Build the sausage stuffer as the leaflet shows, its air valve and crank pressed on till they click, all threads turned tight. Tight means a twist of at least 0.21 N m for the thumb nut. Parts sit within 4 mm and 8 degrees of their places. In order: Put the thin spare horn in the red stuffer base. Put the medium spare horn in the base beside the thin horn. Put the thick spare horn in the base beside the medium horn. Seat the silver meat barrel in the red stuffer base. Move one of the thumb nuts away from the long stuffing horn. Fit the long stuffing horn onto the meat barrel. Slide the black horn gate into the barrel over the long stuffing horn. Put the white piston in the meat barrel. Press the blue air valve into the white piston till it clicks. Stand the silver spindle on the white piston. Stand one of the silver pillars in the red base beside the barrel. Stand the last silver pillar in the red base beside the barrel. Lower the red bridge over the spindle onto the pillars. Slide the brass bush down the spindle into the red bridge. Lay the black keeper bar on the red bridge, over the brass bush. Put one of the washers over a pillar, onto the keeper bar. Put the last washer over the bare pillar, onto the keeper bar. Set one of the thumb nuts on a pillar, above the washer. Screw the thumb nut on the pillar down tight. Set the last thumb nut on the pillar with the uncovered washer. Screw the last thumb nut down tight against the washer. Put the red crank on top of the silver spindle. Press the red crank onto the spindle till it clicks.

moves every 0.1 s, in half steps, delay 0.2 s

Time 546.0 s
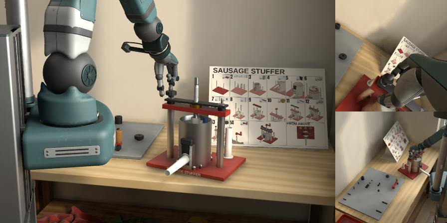C515 R500576606505600508549491587026t515515624i517569624m507543574e456463521

Ri499507500
Ri499497499
R501498498500500500500i499494500
Ri499495500
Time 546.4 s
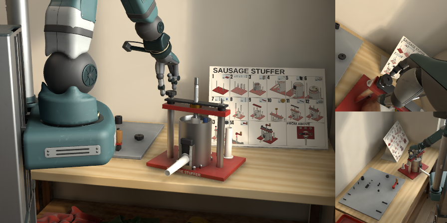C515 R500576606504600508550491586034t515515624i516584626m507543574e456463521

Rt500502500i500496500
R500498500t500510499i500492499m500500499
R500494500t500502500i500498500m499500500
Rt501510499i501489499m500500498
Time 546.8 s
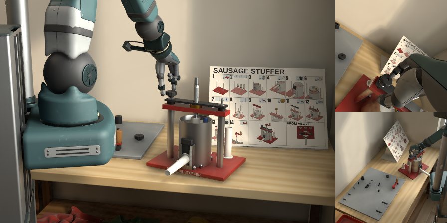C515 R500575606504600508550491586030t515516624i515578626m507543574e456463521

Rt500497500i500502500m500500501
hold
Rm500500501
hold
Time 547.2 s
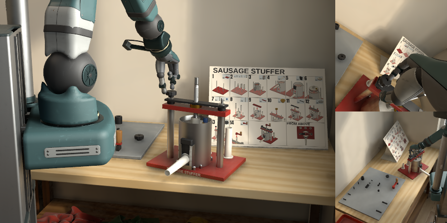C515 R500575606504600508550491586021t515521624i516572625m506543574e456463521

hold
R497504503
R496508505500498500500
R496510505
R499510502
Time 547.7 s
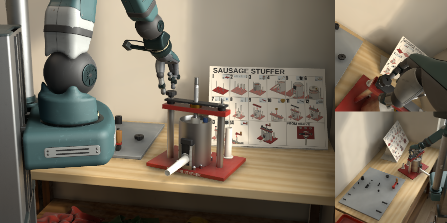C515 R500575606504600508550491586027t515518624i515576625m506543574e456463521

hold
Ri500502501
hold
hold
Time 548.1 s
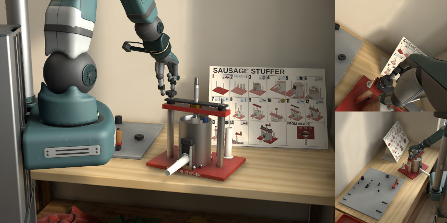C515 R500576607505600508549490587026t515518624i515575625m506543574e456463522

R504510499497502501500i500503501
R509510497
R509510490497502501500
R509510486497502501500i499504500
R505510483i499504500
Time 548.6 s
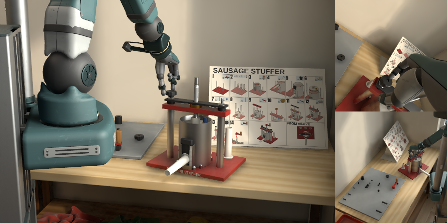C515 R501576607505599509550490586026t515518624i516575626m506543574e456463522

R502510482497502501500i499502500
Ri499500500
R503508490i499497500
Ri500495500
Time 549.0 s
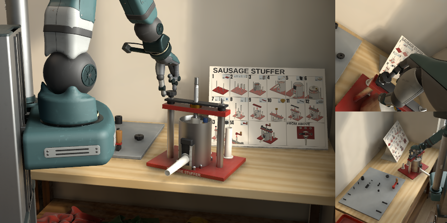C515 R501576604505599509550489586029t515518624i515581626m506543574e456463520

Ri500494500
Ri500493500
Ri500492499
Ri500491499
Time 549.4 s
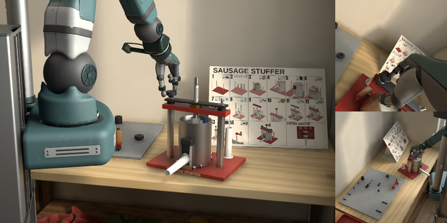C515 R501576604506599509551489586030t515517624i515581626m506543574e456463520

Ri500491499
Ri501491499
Ri501491499
Ri501490500
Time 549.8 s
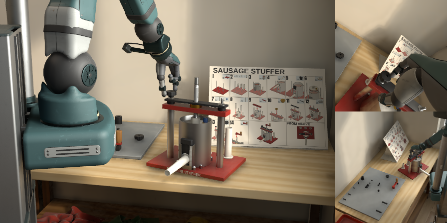C515 R501576604506599509551489585029t515517624i514579625m506543574e456463520

hold
R496508492i501491500
R491508487
R486508485i502491499
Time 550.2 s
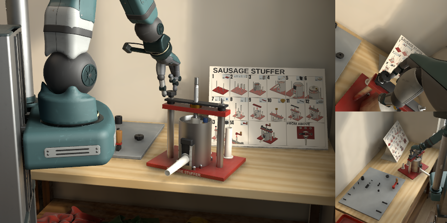C515 R501576604506599509551489585028t515517624i514577626m506543574e456463520

R483508486495498503500i502490499
R483510493
R484510497497496501500
R486510498
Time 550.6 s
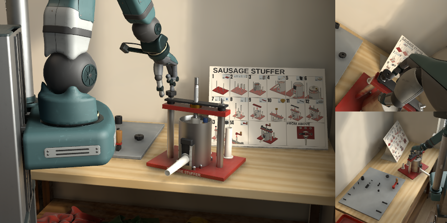C515 R499576602505599509550490586027t515517624i515576626m506543574e455463518

Ri502493499
hold
R496510499495500503500i502494499
Ri501495499
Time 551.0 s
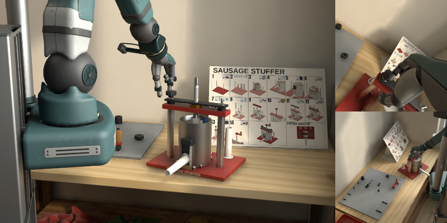C515 R498576602505599510549489586026t515517624i515574625m506543574e454462518

hold
R494508498i501496500
R492506498
R492504500497498501500i501497500
R488504505497496501500
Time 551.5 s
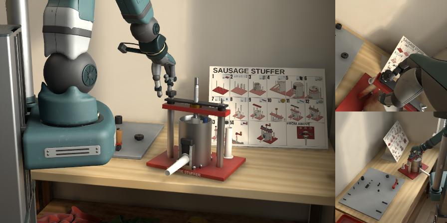C515 R498576602505599509550490586026t515517624i515574625m506543574e454462518

R486504510497496501500
R491504516497496501500i502497500
R495504522i502498500
R504504522i502500501
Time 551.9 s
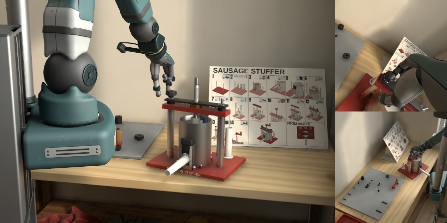C515 R496576603504600508548490587026t515517624i515574625m506543574e454463518

R509504519i501502501
R514504515i500504501
R519506508500502500500i499506501
R521506500500504500500i499508501
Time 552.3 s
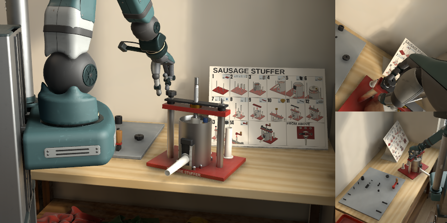C515 R497576606504600508547491588024t515517624i517570625m506543574e455463521

R520506489499506502500i498508501
R514506483i498507500
R509506478497504501500i498506500
R503504476
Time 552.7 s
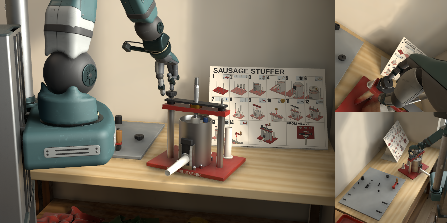C515 R500576607505600508549490586026t515518624i517575626m506543574e456463522

R498504474i499500500
R490504478i499497500
R484504485500498500500i500495500
R481504492500496500500i500494500
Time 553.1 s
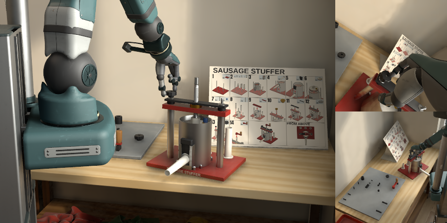C515 R501576603505600508551491586030t515518624i515582626m506543574e455463519

R482504498497496501500i501493500
R483504507497496501500i501493500
R485504514497494501500i502493500
R490506520i502494500
